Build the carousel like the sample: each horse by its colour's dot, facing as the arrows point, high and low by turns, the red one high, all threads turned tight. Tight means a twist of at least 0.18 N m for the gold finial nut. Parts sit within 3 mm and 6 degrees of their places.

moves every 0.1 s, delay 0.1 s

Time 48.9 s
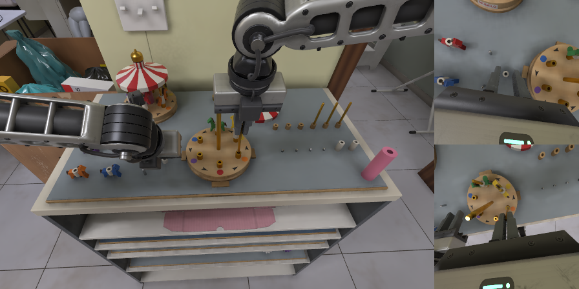C548 R515576330499598517600500506004e584507303 L470598332498587550600500505026e403533291 E498548

R500495500
hold
R500501501
R500503501
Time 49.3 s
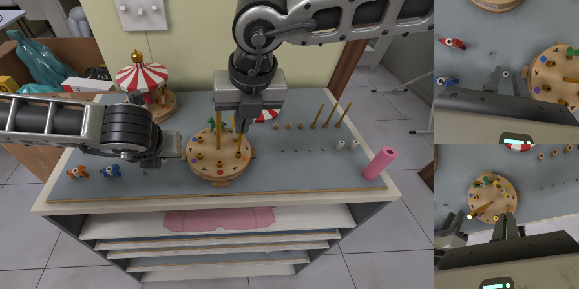C548 R515574330499598517600500506004e584506303 L470598332498587550600500505026e403533291 E498548

R500503500
R500502500
R500503500
R500503500
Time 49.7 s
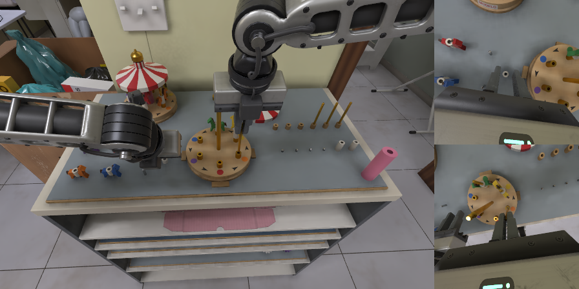C548 R515575330499598517600500506004e584507303 L470598332498587550600500505026e403533291 E498548

R500503500
R500503499
hold
R500502500
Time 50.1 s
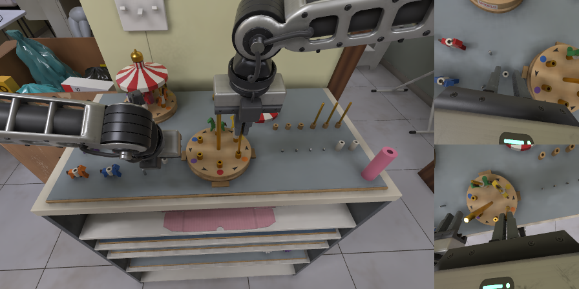C548 R515577330499598517600500506004e583508303 L470598332498587550600500505026e403533291 E498548

R500502500
R500502500
hold
hold
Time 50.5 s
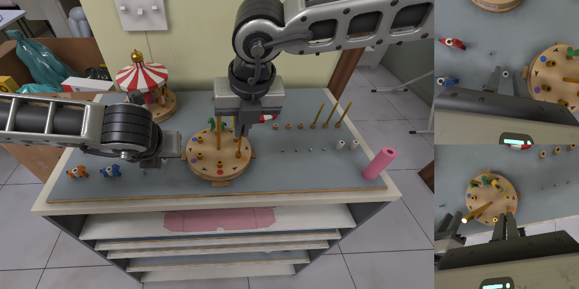C548 R515578330499598517600500506004e583508303 L470598332498587550600500505026e403533291 E498548

R500502500 L500503500
R500504500 L500506500e504500502
R500504500 L500508500
R500502500500500500511 L500507500
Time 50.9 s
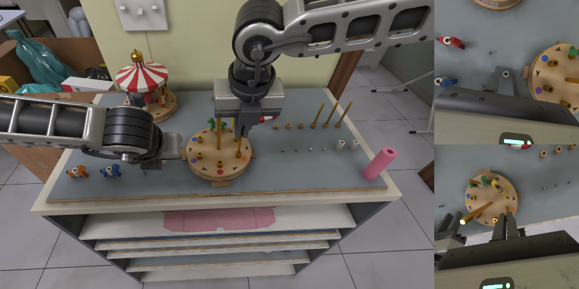C548 R515578330499598517600500506004e583508303 L470599332498587550600500506026e403533291 E498548

L500506500
R499499500 L501504500500500500474
R500493500
R501487501 L500499500
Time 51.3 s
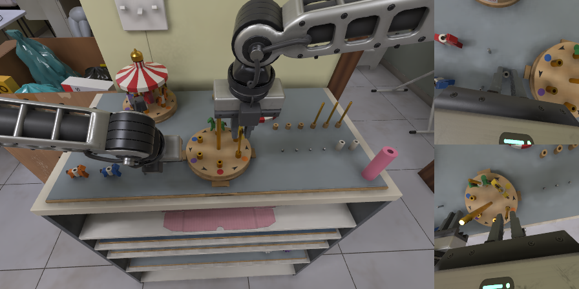C548 R514578330499598517600500506015e583508303 L470602332498587550600500506013e403534291 E498548

R507484504 L500494500
R516486509500501500500 L501487500
R530490517500506500500 L508476499
R542495523500511500500 L518469498
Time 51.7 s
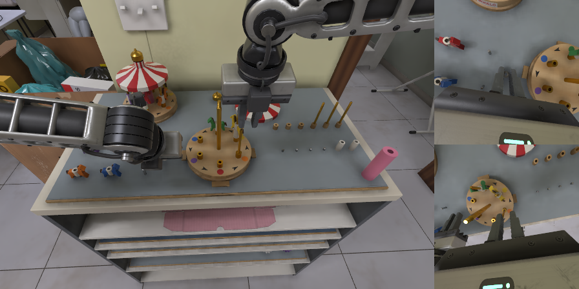C548 R519572333499598518600500504015e586506302 L471598332498587550600500506013e403533291 E498548

R549500527500517500500e525501487 L529466496
R551503527500522500500 L537468494500500501500
R550504527500525500500 L541470492500501501500e537482519
R550506527500526500506 L544473492500503500500
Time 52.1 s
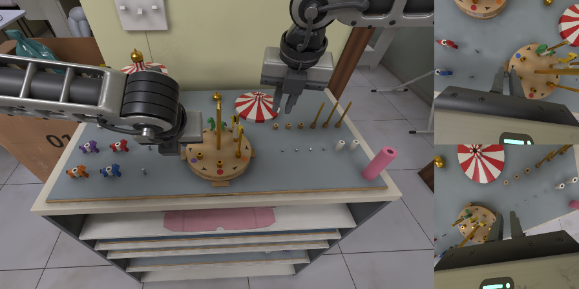C548 R540572344504598517597500477015e596507297 L484584330497587550600500505013e412527297 E498548

R550509528500526500500 L546476493500509500500
R548511527500524499500 L547479494500515500500
R543512525500520499500 L544483496500515499500
R537511523500516500500 L538488498500513499500
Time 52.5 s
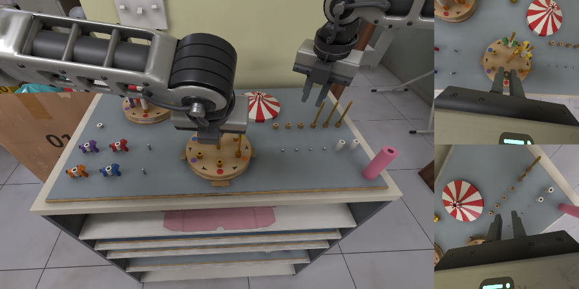C548 R560576356510599514583500444021e601511294 L503574327504587550599501490013e427521303 E498548

R526508517501510500500 L526492500500508500500
R515505511501505499500 L516496502500504500500
R506502505 L507498502
R501501501500500500500 L502500501500501499500
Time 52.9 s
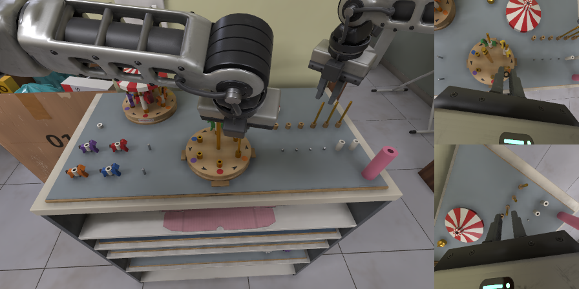C548 R570579363512598513574500433021e602514295 L513571328510587549598500480013e436519305 E498548

R500500500
hold
L500500501
L501500504
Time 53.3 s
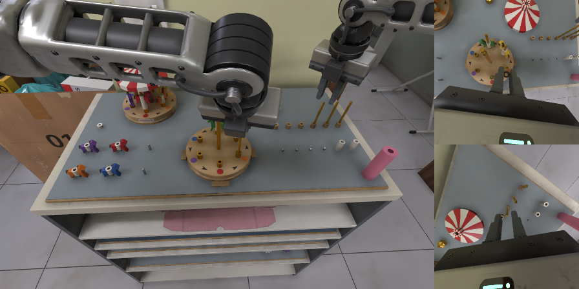C548 R570579363511599513575500433021e602514295 L513571328511587549598500479013e436519305 E498548

L503501507
L504502508
L503503507
R499504500 L501504504
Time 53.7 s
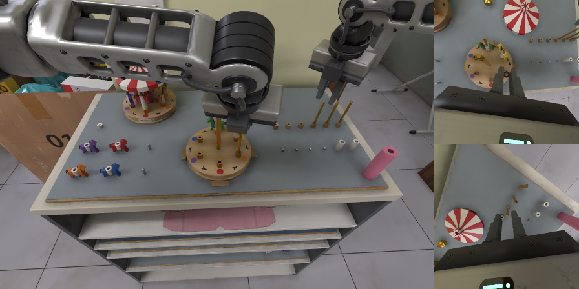C548 R570579363511598513575500433021e602514295 L515571330510587549598500479013e437520305 E498548

R499508499 L501505502
R500511499 L500506501
R501512499 L500508500
R500511500 L500515500e501504501
